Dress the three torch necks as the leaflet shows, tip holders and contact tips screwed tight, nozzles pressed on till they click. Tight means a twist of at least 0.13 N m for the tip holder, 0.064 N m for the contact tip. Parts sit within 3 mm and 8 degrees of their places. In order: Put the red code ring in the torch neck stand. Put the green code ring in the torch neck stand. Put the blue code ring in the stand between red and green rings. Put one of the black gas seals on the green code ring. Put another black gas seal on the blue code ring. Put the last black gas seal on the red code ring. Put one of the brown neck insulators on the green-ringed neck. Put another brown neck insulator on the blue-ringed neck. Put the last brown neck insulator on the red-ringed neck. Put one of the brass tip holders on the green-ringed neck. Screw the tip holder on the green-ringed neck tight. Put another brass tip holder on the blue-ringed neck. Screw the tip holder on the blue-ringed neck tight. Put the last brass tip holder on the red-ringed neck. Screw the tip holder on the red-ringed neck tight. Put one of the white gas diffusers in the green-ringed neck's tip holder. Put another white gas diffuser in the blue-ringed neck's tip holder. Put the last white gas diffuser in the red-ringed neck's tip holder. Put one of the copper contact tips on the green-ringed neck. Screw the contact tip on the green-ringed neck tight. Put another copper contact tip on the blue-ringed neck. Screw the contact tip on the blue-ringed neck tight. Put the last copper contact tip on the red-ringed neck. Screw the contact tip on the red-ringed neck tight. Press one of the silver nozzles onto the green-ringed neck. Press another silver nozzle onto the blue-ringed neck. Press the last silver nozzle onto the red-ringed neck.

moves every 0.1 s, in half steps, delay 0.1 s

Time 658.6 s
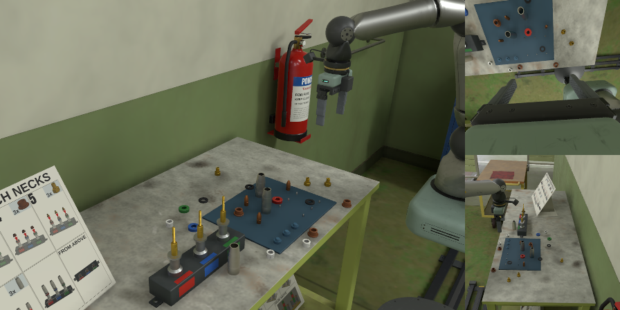C525 R572603538500600500562500579110e660535556

hold
B500503500
B500510500
B500520500
B500530500
B500539500
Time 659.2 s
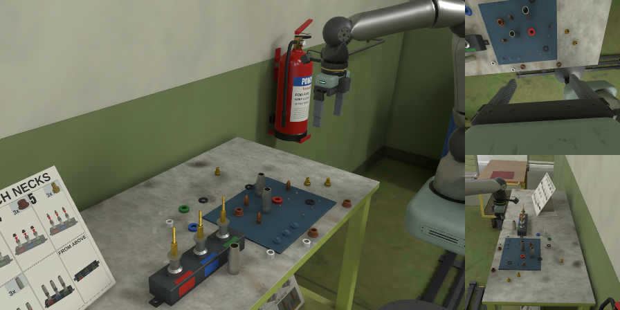C525 R569603533500600500562500579110e658535552

B500547500
B499553500
B499559500
B500563500
B500565500
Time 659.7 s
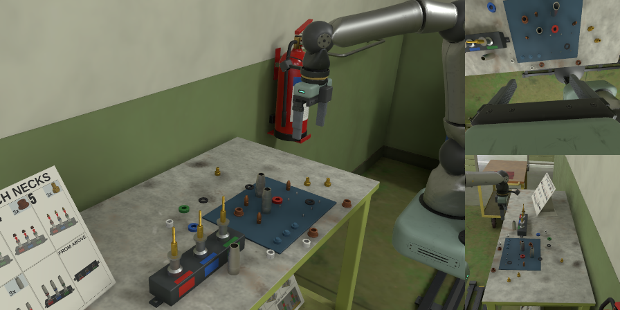C525 R551603510500600500562500579110e641535531

B500566501
B500566501
B500565500
B500561500
B499556500
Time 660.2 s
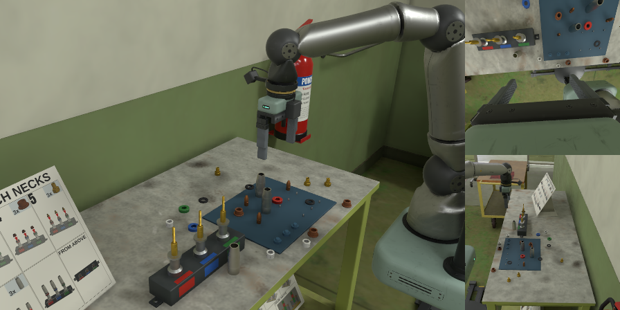C525 R528603481500600500561500579110e619535502

B499549500
B501542500
B501534500
B499526500
B499516500
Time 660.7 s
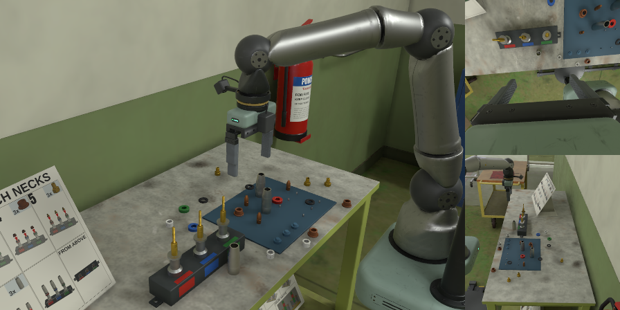C525 R513603462500600500561500579110e603535481

hold
hold
hold
hold
hold
hold
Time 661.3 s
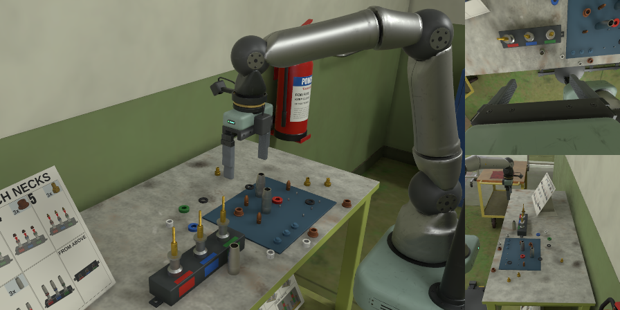C525 R512603460500600500561500579110e600535478

R506508515500500500460
R510520533500500500460
R513532557500500500460
R515544577500500500476
R513548587
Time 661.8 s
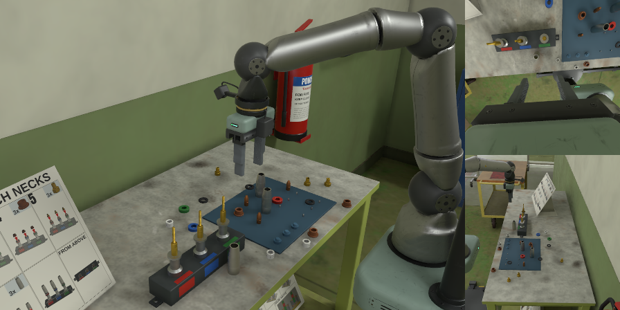C525 R514608470500600500561500579047e602534479

R511550588500498500500
R515552589
R520550591
R527548591
R533550591
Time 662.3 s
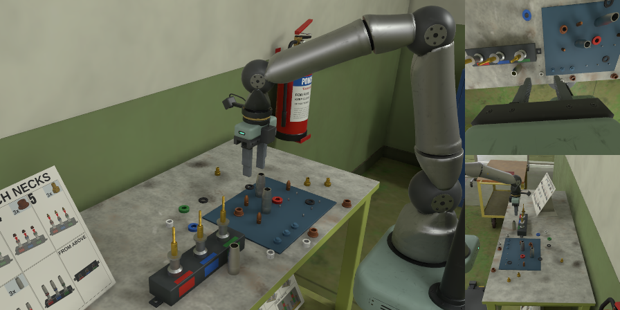C525 R519622495500600500561500579046e604534484

R540550589500498500500
R545550587
R548550583
R551550582
R542550583
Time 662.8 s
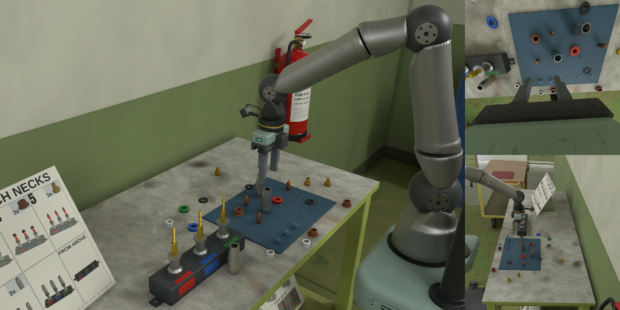C525 R531637519500600499560501580046e604534488

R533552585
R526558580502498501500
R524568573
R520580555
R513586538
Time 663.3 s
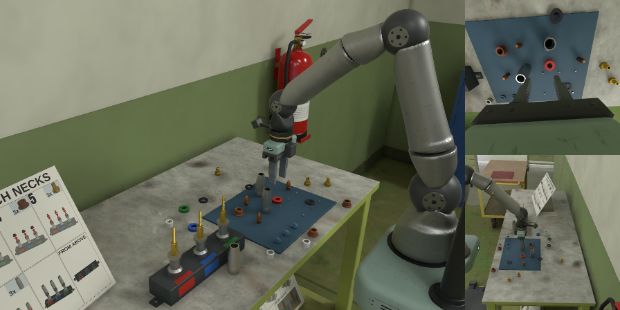C525 R540654541500600500559501581046e597537497

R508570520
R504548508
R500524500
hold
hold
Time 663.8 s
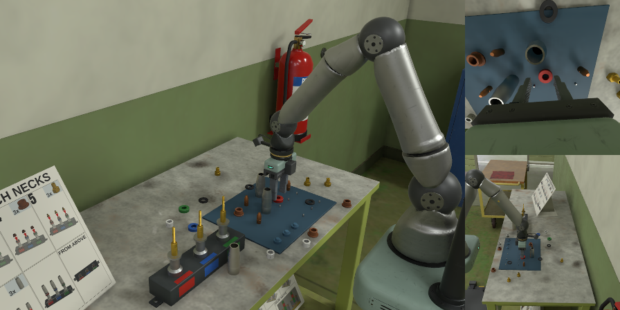C525 R541668544500600500559500581046e587542504

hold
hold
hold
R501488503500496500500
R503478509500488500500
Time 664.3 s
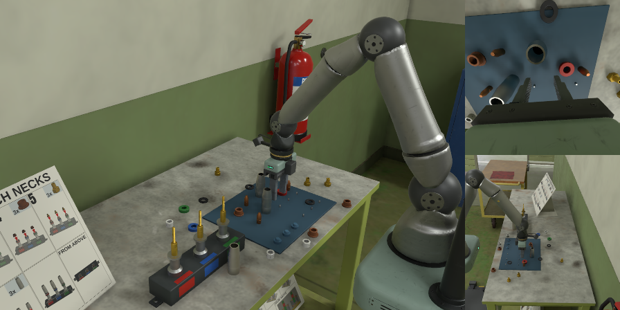C525 R541667544500600500559500581046e587542504

R509482522500466500500
R513492536501448498500
R516498541501442498500
R515504539500442500500
R510514527500460500500
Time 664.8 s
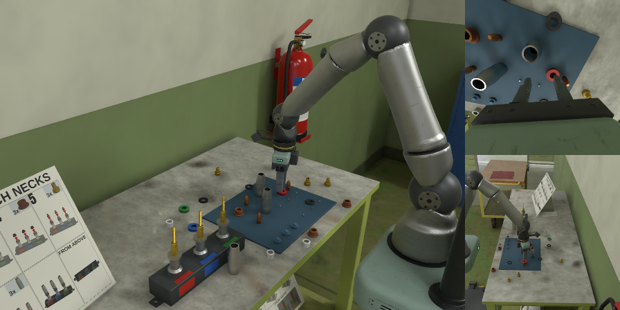C525 R544664552500600500522500598046e591542507

R506522515500482500500
R501516504500494500500
hold
hold
R503500505500494500500
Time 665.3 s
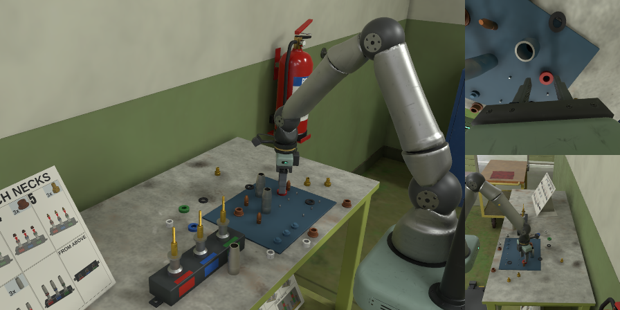C525 R545668555500600500508500600046e590544512

R504500508500488500500
R503500509500486500500
R501500509500486500500
R500500506500492500500
hold
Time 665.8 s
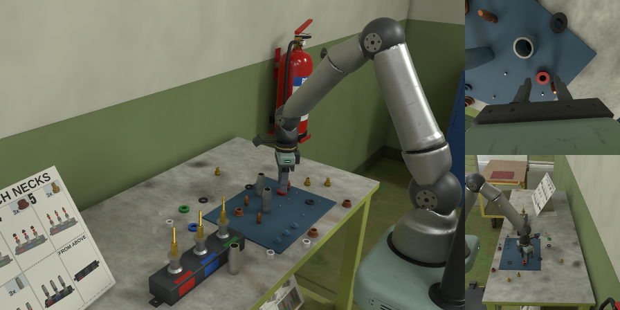C525 R546668557500600500497500600046e591544513

hold
R500510500
R500520500
R500522500
R500518500
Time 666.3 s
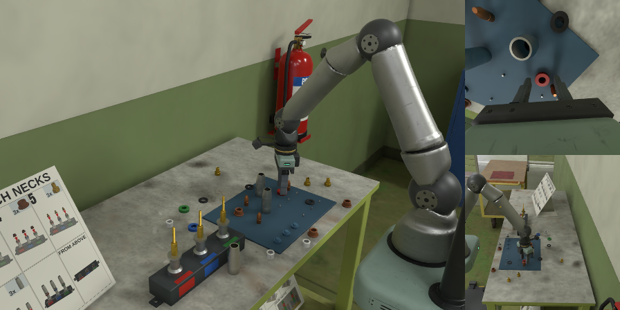C525 R546670557500600500497500600046e589545514

R500512500
R500506500
hold
R500500500500500500460
R500500500500500500460
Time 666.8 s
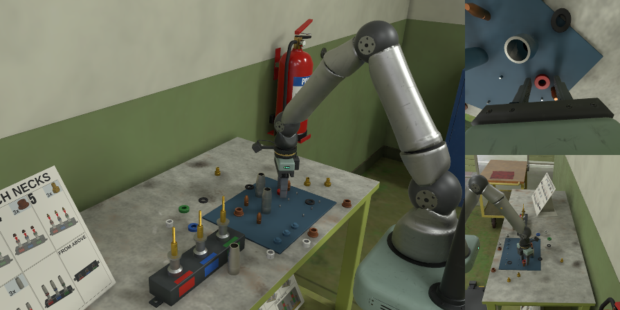C525 R546673558500600500497500600046e588546516

R500500500500500500462
hold
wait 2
R500482500
R501460498
R496432492
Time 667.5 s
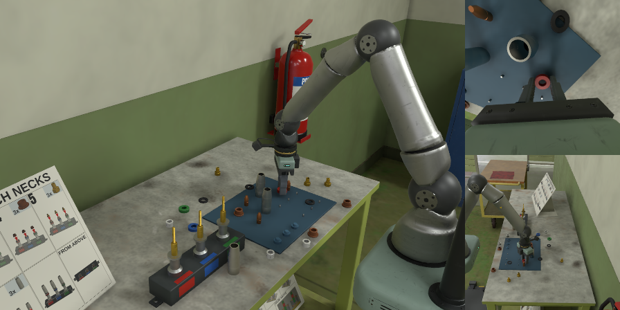C525 R546670557500600500497500600031e589545515

R490412486
R482406473
R474412458
R462426443500498500500
R456440430
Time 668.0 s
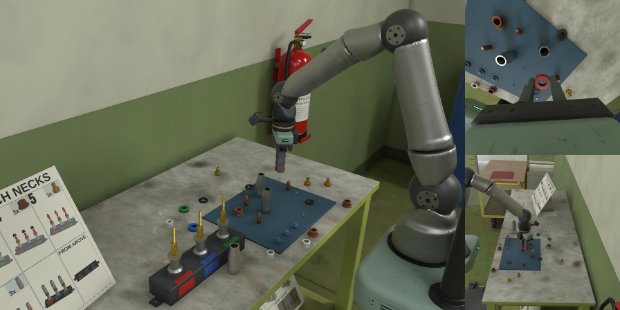C525 R541646550500600501497499600031e599538504

R448456422
R446470417498498499500
R444478416
R444482416
R442482413
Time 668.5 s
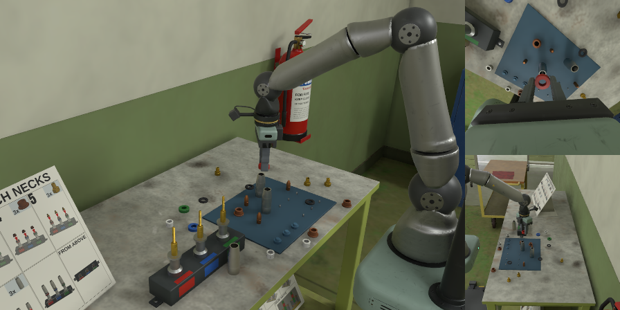C525 R526636527500600500495500600031e600536496

R442482413500498500500
R442482413
R444484414
R444484414
R444482414499498502500
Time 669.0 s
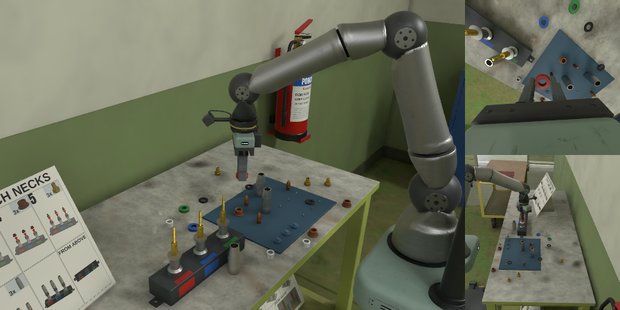C525 R510631503501600500495500600031e593538491

R442482413e461514477
R444482414e458518475
R442482413500498500500e455522477
R442482413e451524475
R442484413
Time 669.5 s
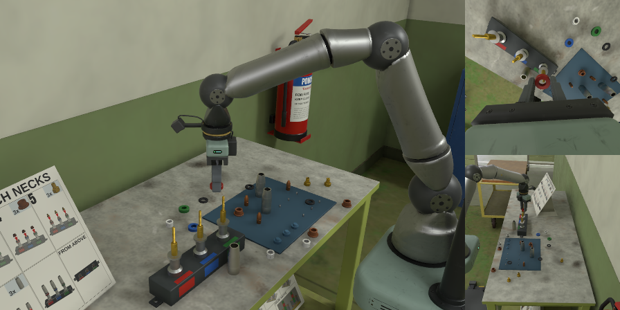C525 R494626479500600500493500600031e582542485

R444484414
R444484414
R444488414500498500500
R451510427
R461534441
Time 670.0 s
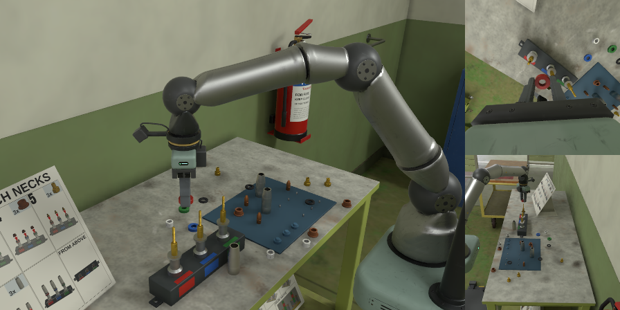C525 R479622455501600501492499600031e567552477

R476544465
R490540486
R498522499
hold
hold
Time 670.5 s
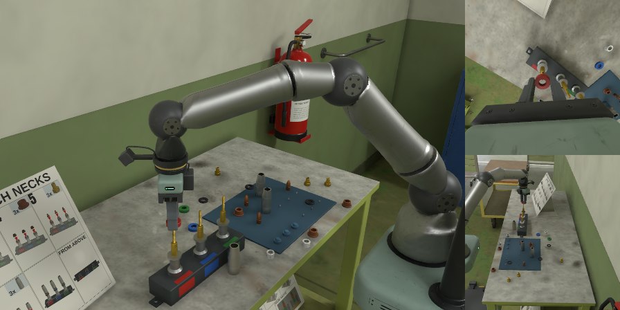C525 R474631449500600501492500600031e560559473

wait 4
R502500501
hold
hold
hold
R497516501
R497534501
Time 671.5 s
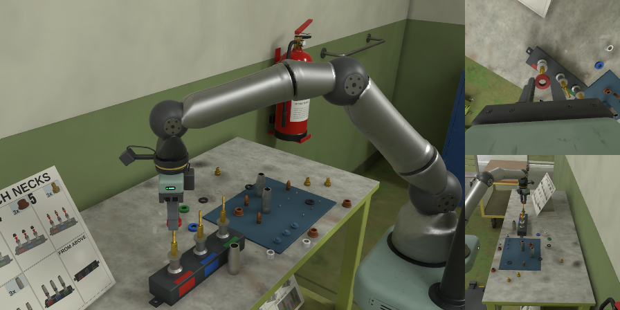C525 R474631449500600500492500600031e560558473

R498548499
R500554500
R500554500
R498546499
R500538500
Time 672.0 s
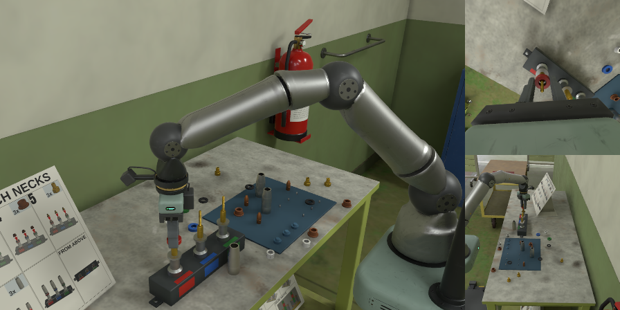C525 R474644449500600501492500600031e558561473

R500532500
R500518500
R500506500
hold
hold
R500502500500498500516
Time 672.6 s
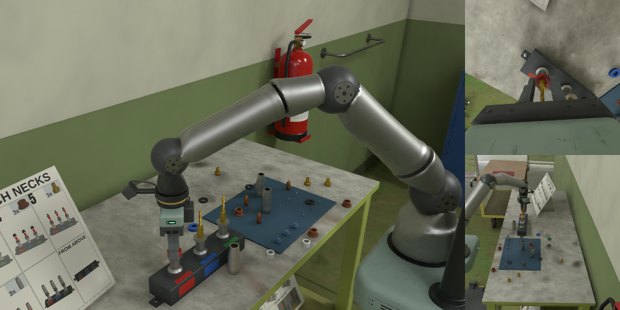C525 R474650449500600500492500600031e556563472

hold
hold
hold
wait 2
R500482500
R500460500
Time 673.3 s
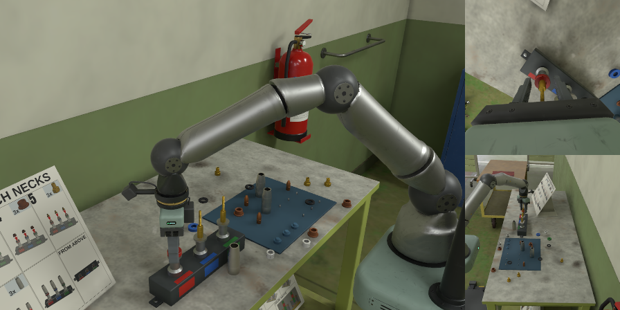C525 R474651449500600500491500600047e556563472

R499432502
R499412504
R499404515
R499410529
R498438556
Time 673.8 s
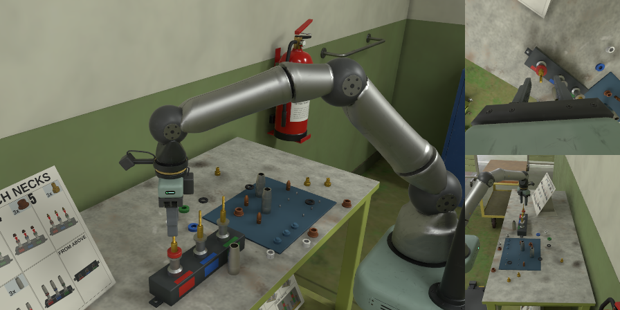C525 R474631450500600500491500600047e560558473

R497472579
R497510592
R497538592
R496550589
R496554587
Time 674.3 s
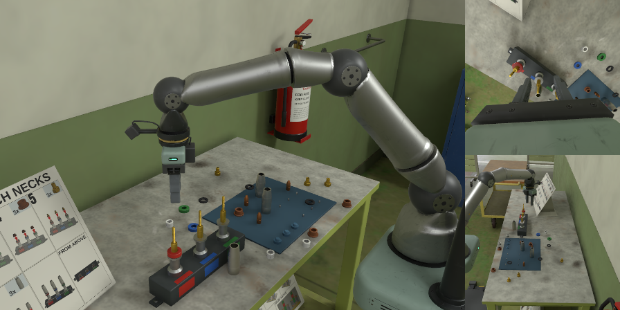C525 R473627471500600500491500600047e562556482

R499556586
R497556585
R496556587
R496556587
R497556585
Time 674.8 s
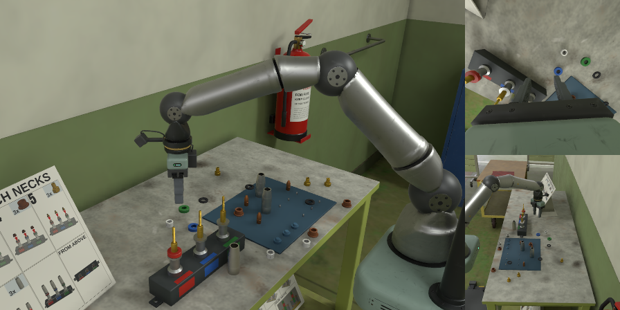C525 R472642496500600500491500600047e559560493

R497556585
R497556585
R497556585
R497556583
R497554579499502502500
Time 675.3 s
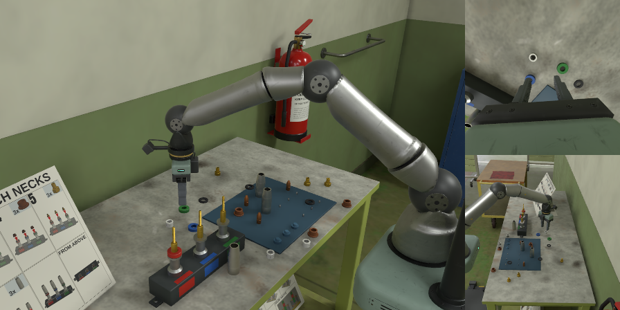C525 R471658520500600500491500600047e554568504

R497546552
R499536523500500500500
R500520506
hold
hold
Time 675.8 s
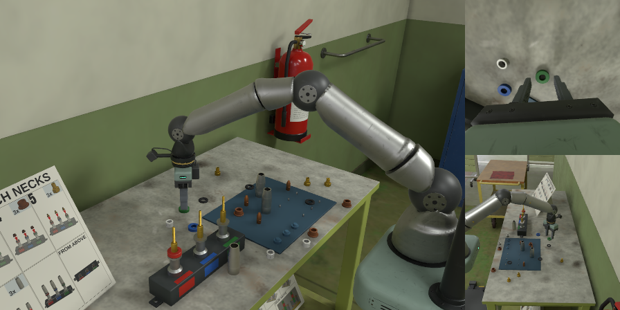C525 R471669532500600500492500600047e551575511

hold
hold
hold
R498510499
R498518499
R498522499
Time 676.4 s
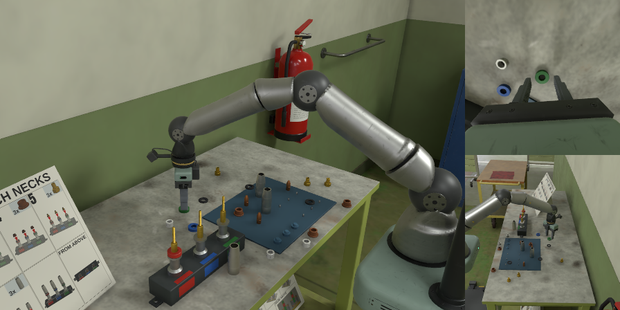C525 R471670532500600500492500600047e551575511

R499520497
R499514497
hold
hold
R499500502500500500460
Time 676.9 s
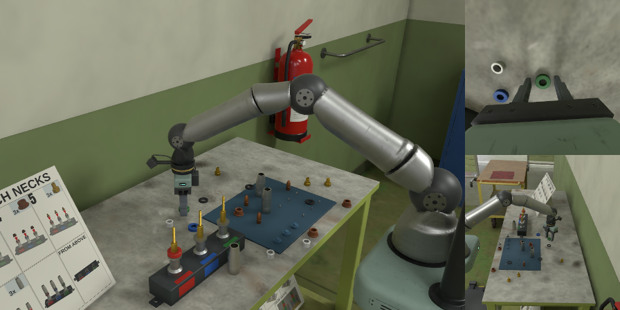C525 R471674531500600500492500600047e550577511

R500500500500500500460
R500500500500500500460
R500500500500500500490
R500500500500500500490
R500500500500500500490
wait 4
R501484498
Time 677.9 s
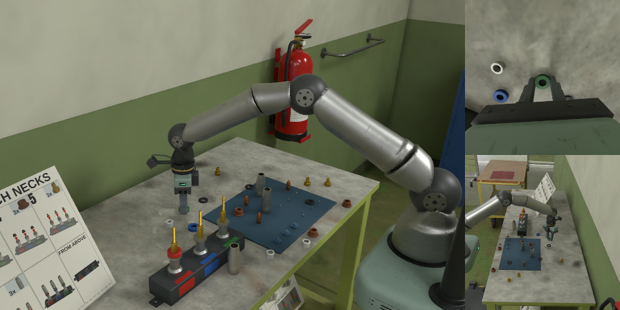C525 R471674531500600500492500600030e550577511

R503466497
R509442484
R518424470
R529424451500498500500
R537436439
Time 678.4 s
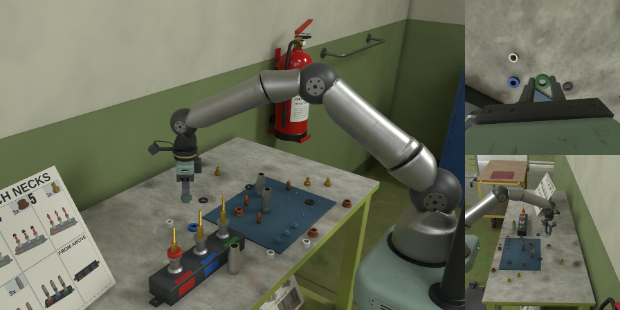C525 R474660526500600500492500600030e554569508

R542442432501498498500
R542442430
R542444430498498499500
R542444432498498499500
R542444432
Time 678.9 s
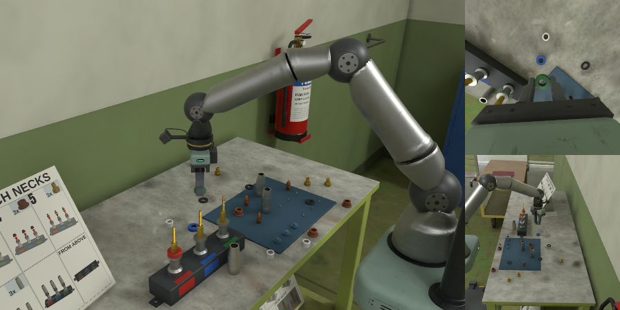C525 R485644507499600500490500599030e568553498

R541444427501498498500
R542444430
R542448432498498499500
R537462439498498499500
R529482451
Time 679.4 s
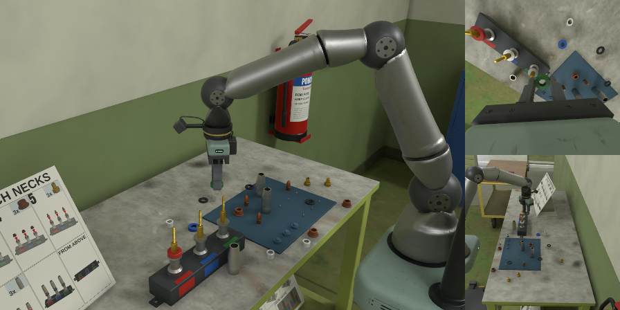C525 R497629488500600500488500599030e582543489

R516506470
R508524488
R501520498
R500506500
hold
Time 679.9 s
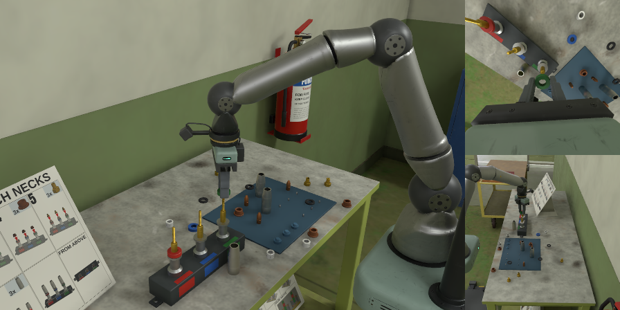C525 R500631482500600500488500599030e585541487

hold
R499516502
R499534502
R497548501
R500556500
R500552500
